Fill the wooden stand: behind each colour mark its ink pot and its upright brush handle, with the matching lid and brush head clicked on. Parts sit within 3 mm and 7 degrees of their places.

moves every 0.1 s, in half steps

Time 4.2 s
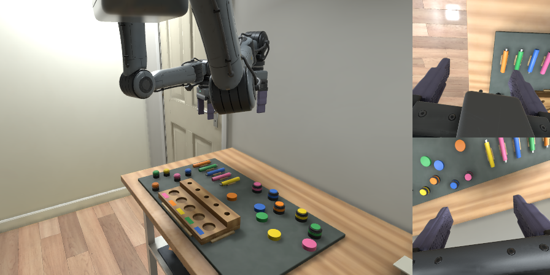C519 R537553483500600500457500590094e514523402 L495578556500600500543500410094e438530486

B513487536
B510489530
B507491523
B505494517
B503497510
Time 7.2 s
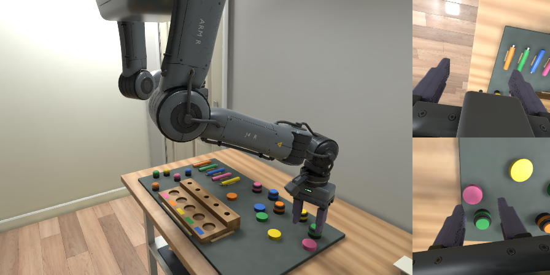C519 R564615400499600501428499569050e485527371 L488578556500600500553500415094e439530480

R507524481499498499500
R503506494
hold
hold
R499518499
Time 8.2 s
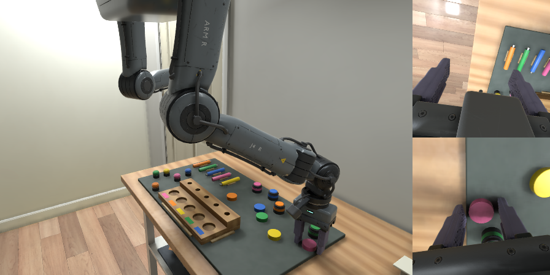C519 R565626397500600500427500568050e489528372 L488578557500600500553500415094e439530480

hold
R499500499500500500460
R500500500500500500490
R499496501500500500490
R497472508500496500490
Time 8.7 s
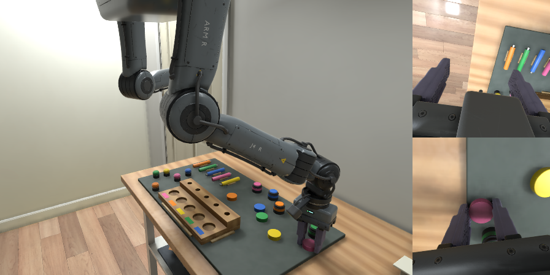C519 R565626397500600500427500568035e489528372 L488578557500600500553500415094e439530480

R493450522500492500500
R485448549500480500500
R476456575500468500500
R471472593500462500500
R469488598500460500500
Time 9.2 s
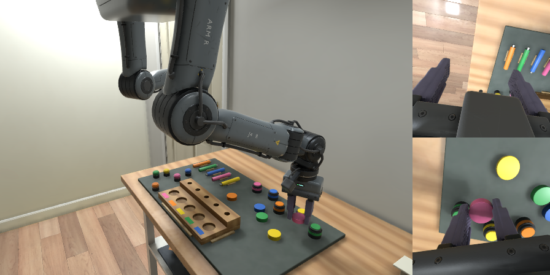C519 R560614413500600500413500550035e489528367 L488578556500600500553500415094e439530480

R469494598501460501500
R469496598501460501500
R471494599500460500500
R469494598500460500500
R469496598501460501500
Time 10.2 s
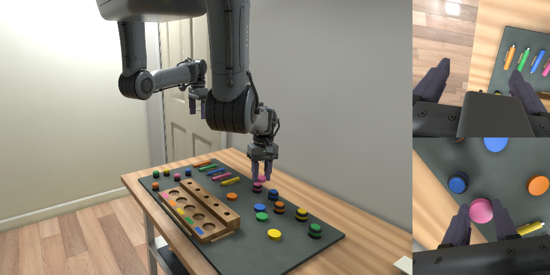C519 R544612467500600500403500477035e511529387 L488578557500600500553500415094e439530480

R490506531
R498500510500496500500
hold
hold
R500518497e494500505
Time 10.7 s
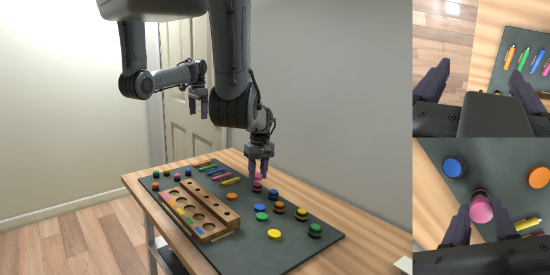C519 R543613471500600500404500471035e512529391 L488578557500600500553500415094e439530480

R502532496
R500530497
R503520500
R500518500
R499520499
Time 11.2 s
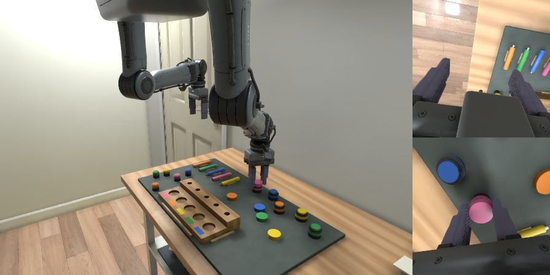C519 R543619470500600500404500471035e512528393 L488578556500600500553500415094e439530480

R497528494
R499524496
R499524493
hold
hold
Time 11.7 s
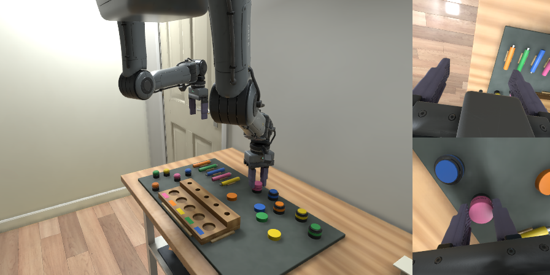C519 R543621471500600500404500471035e512528394 L488578557500600500553500415094e439530480

R492482494
R482444495500500500500
R456428496503500500500
R430438491504500502500
R406464482504500502500
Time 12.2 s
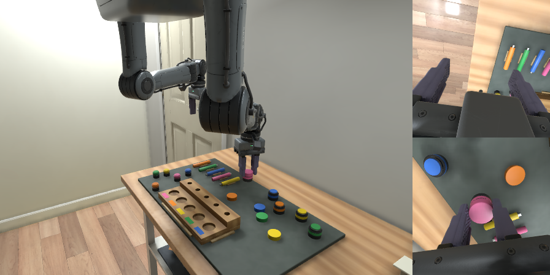C519 R531608469499600502404500471035e507530385 L488578557500600500553500415094e439530480

R398484482504500502500
R395496482506500503500
R396500480506500503500
R396500480506500503500
R398500482504500502500
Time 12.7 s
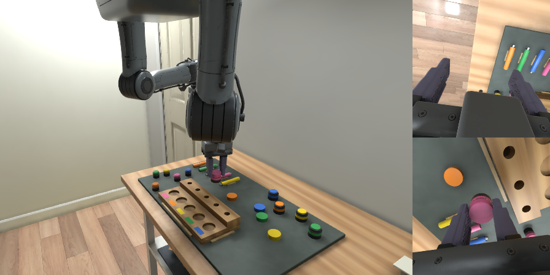C519 R505607464498600507404500471035e500530373 L488578556500600500553500415094e439530480

R396500483504500502500
R398500482507500502500
R398502482507500502500e485496486
R400506482506500503500
R416512487
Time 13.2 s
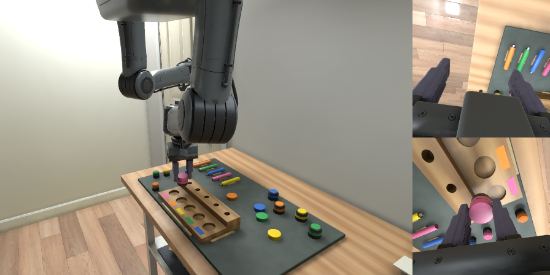C519 R474608459496599513404500471035e497529368 L487578557500600500553500415094e439530480

R442516490501500501500
R472510496
hold
hold
hold
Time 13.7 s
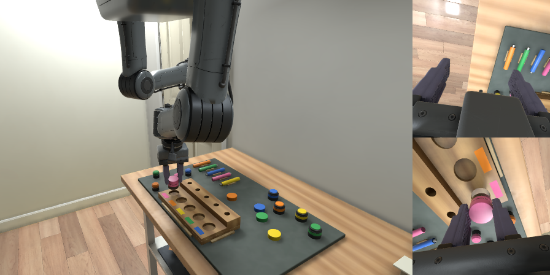C519 R468609458496599513404500471035e495529369 L488578557500600500553500415094e439530480

hold
R500512503
R500524506
R500526506499500499500
R500522503
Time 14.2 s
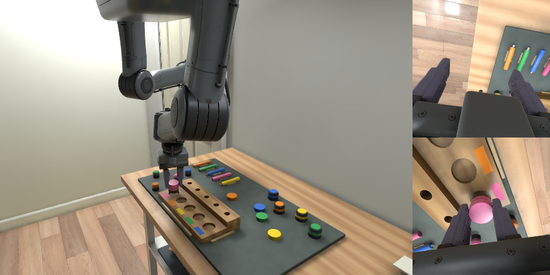C519 R468614459496599512404500471035e494529371 L488578557500600500553500415094e439530480

R501520499
R502520496497500500500
R500516500485500495500
R500512506474500492500
R500506503481500493500
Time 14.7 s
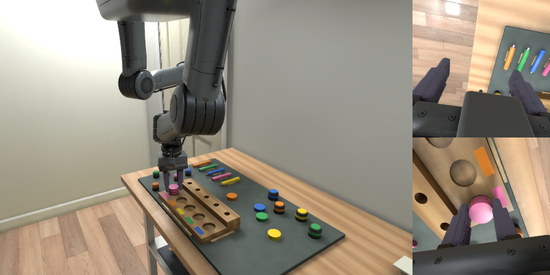C519 R468618460500600500404500471035e493529380 L487578557500600500553500415094e439530480

hold
hold
hold
R500500500500500500500
hold
hold
hold
R500500500500500500510
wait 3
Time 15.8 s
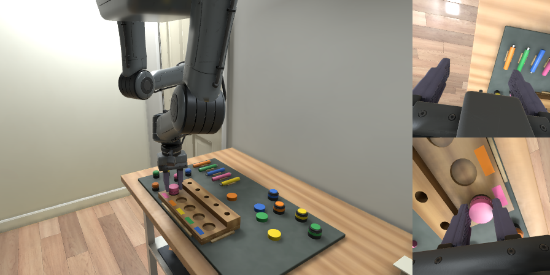C519 R468618460501600500404500471035e493529381 L488578557500600500553500415094e439530480

hold
hold
R500498500
R501476499499500501500
R506450495497500500505
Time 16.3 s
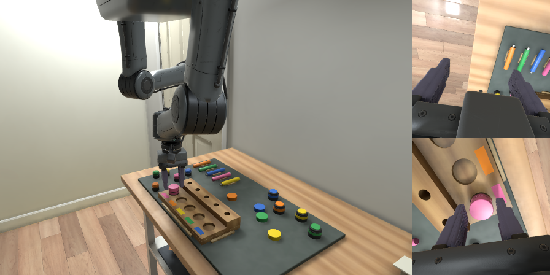C519 R468616460500600499404500471045e493529381 L487578557500600500553500415094e439530480

R531448478
R560462459500500500500
R581480446
R587494441
R589500441
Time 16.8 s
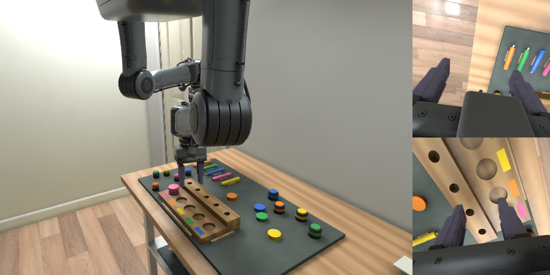C519 R487607447500600499404500471050e503529365 L488578557500600500553500415094e439530480

R588502442
R588502442
R588500442
R588500442501500499500
R587500444
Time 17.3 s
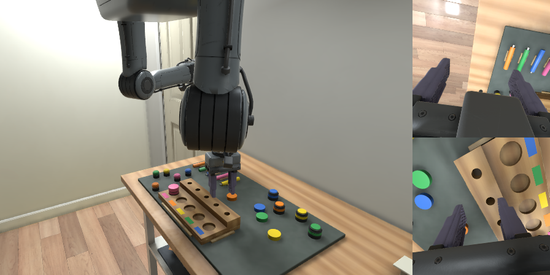C519 R509607432500600499404500471050e500524347 L488578557500600500553500415094e439530480

R588500442
R588500442500500500500
R591502442
R588502442
R582514445
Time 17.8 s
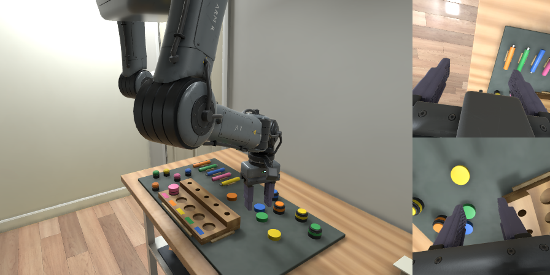C519 R535607414500600500404500471050e487521345 L488578557500600500553500415094e439530480

R573532450
R551546467e500512530
R525554486e510510520
R506540497e515506508
Re509500498
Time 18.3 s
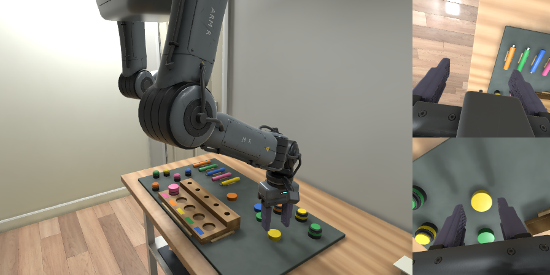C519 R544619408500600499404500471050e486524351 L488578557500600500553500415094e439530480

hold
hold
R499518499
R499534499
R499534499
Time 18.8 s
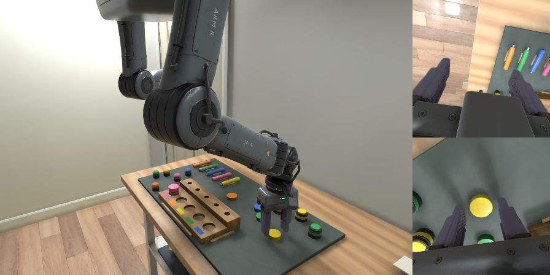C519 R544623408500600499404500471050e488524351 L488578557500600500553500415094e439530480

R500528500
R500518500501500501500
hold
hold
R499500499500500500460
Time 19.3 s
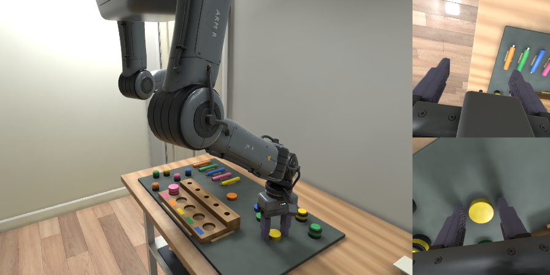C519 R544626408500600500404500471050e489525353 L488578557500600500553500415094e439530480

R499500499500500500460
R500500500500500500460
hold
hold
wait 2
R500500500500500500460
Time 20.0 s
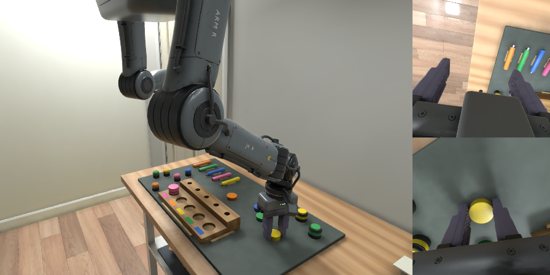C519 R544626408500600500404500471036e489525353 L488578557500600500553500415094e439530480

R500500500500500500464
hold
R503496500
R514478509
R529460523
R552454542
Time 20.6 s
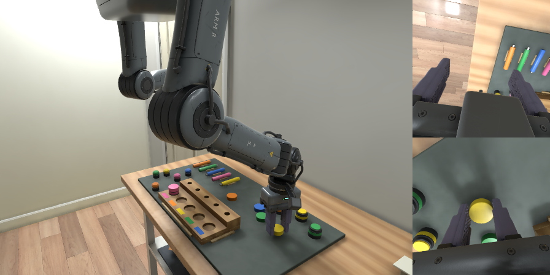C519 R546623409500600500404500471035e490525354 L487578556500600500553500415094e439530480

R566460556
R576466561
R575472559
R561484550
R545494538
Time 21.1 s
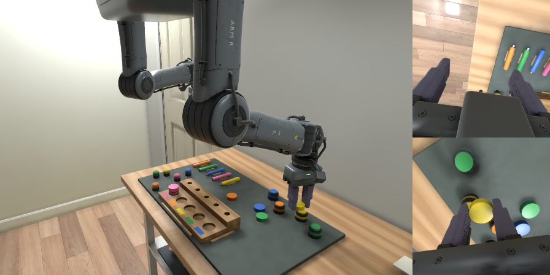C519 R566613425499600500404499471035e503529368 L488578557500600500553500415094e439530480

R525500518
hold
hold
hold
R500516500
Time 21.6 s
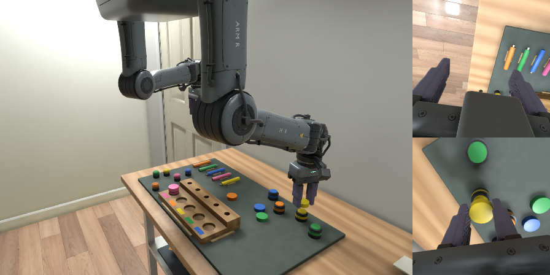C519 R569613428500600500404500471035e506530371 L487578557500600500553500415094e439530480

R500532497
R500530497
R500522500
R500520500
R499518499
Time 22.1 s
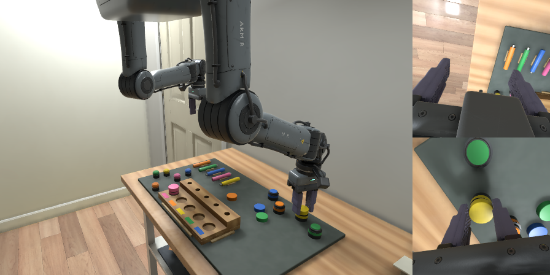C519 R570620428500600500404500471035e508530371 L488578557500600500553500415094e439530480

R494524497
R494522497
R496524496
hold
hold
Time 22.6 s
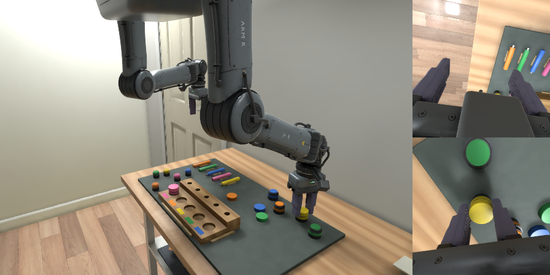C519 R570621428500600500404500471035e509530372 L488578556500600500553500415094e439530480

hold
R490482498
R482446500
R459428505501500499500
R432438505503500500500
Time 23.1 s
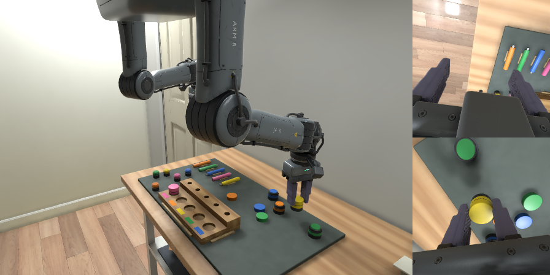C519 R563610428500600501404501471035e503530368 L488578557500600500553500415094e439530480

R406464506504500502500
R399484507506500503500
R396494507
R395498509504500502500
R396500507506500503500e474482453
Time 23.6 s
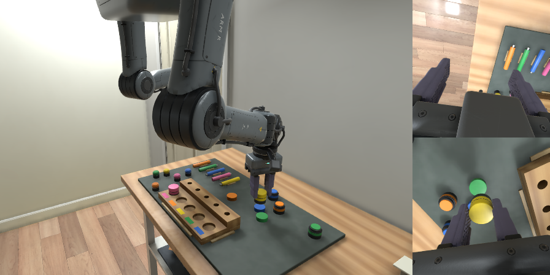C519 R535607430499600505404500471035e491526355 L488578557500600500553500415094e439530480

R395500506506500503500e480484456
R395500509504500502500e495486456
R396500507504500502500
R398500509506500503500
R398502509507500502500
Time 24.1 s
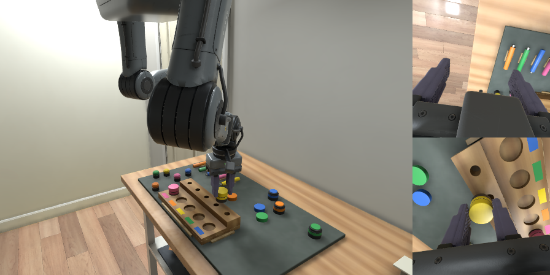C519 R506607433497599510404500471035e490522344 L488578556500600500553500415094e439530480

R396502507
R401506506504500502500
R419512506
R439516504503500503500
R469510504
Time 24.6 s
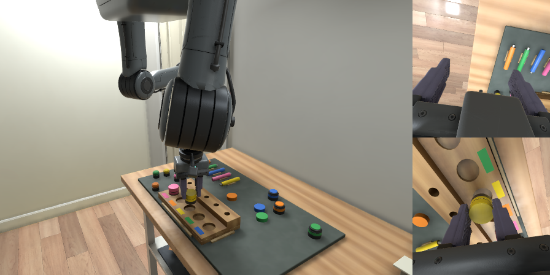C519 R484610434496599513404500471035e493523344 L487578557500600500553500415094e439530480

hold
hold
hold
hold
R501512501499500499500
R501522504
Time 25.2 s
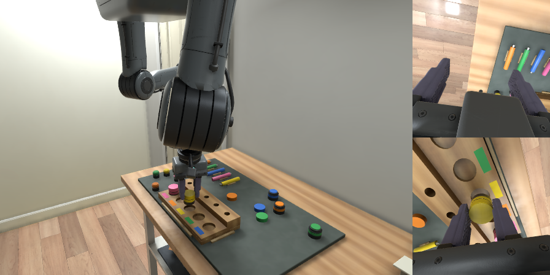C519 R483610435496599513404500471035e493523345 L488578556500600500553500415094e439530480

R500526506
R500524503499500499500
R501522499
R502518496497500500500
R500514500486500496500
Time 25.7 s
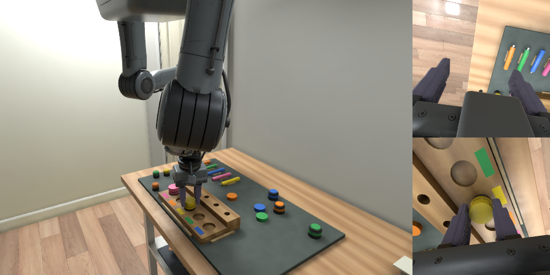C519 R484617435497599512404500471035e492524348 L487578557500600500553500415094e439530480

R498512504474500492500
R500506503479500495500
R500502500493500498500
hold
hold
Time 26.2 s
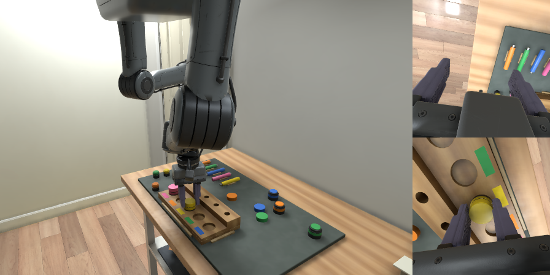C519 R484618436500600499404500471035e495527356 L488578557500600500553500415094e439530480

R500500500500500500500
hold
hold
hold
R500500500500500500510
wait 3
R500498500
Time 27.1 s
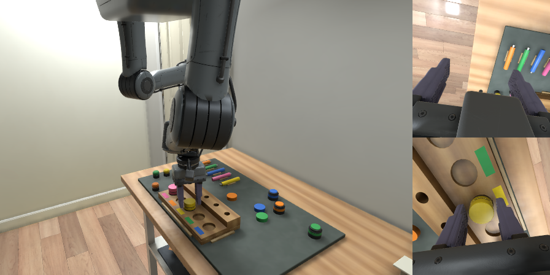C519 R484618436500600499404500471045e495527356 L488578557500600500553500415094e439530480

R501476499
R506450497497498500505
R537448493497494500500
R570460491500490500500
R594478488501488501500
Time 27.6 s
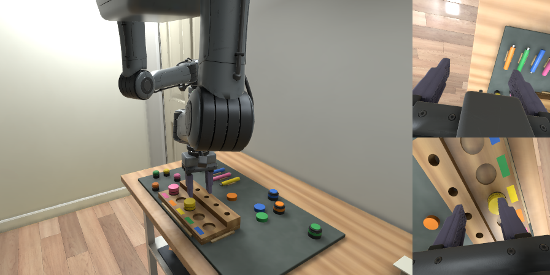C519 R491608435501600499406500467050e502526352 L488578557500600500553500415094e439530480

R603494488501486501500
R603500488500486500500
R605500489501486499500
R607500487501486499500
R604502487500486500500
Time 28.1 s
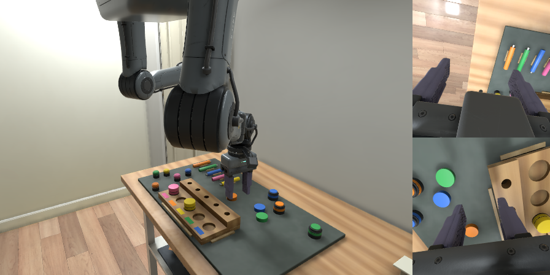C519 R523607431500600500412500453050e495525349 L487578556500600500553500415094e439530480

R600514488500488500500
R587532489500490500500
R557548492501492499500
R527554497
R507538499
